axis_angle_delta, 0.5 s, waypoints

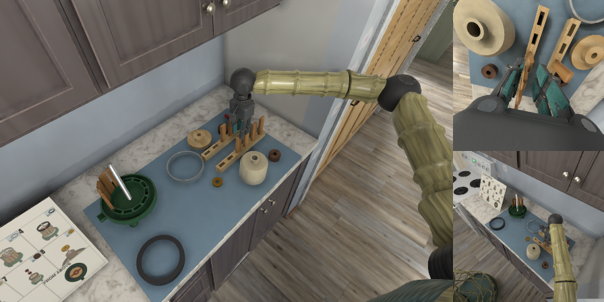R 775 -376 173, 0 -1 -100, 100 -2 0, 26. Base. Camera 336 187 923, 42 -46 -78, -74 -68 0

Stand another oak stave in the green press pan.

position: 0.0 -0.1 -3.0
base: 0.0 0.0 0.0
